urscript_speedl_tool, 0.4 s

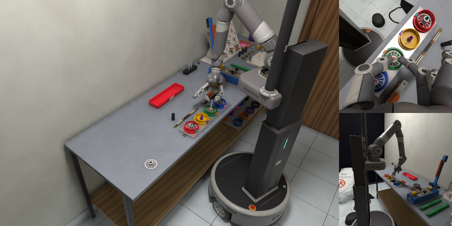R 280 1034 1439, -10 87 -48, -99 -9 6, 14, tips 0 -20 176, 30 119 162, 0 18 178, -30 115 165. Base. Camera 1949, 0 62 78, 100 0 0

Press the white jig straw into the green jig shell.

speedl(in_tool([0.032, 0.006, -0.048, 0.02, -0.61, -0.07]), a=5)
rq_move(231)
set_thumb([0.000, 0.000, 0.000])
set_index([0.000, 0.003, -0.002])
set_middle([0.000, 0.000, 0.000])
set_ring([0.000, 0.008, -0.008])
set_base([0.000, 0.000, 0.000])
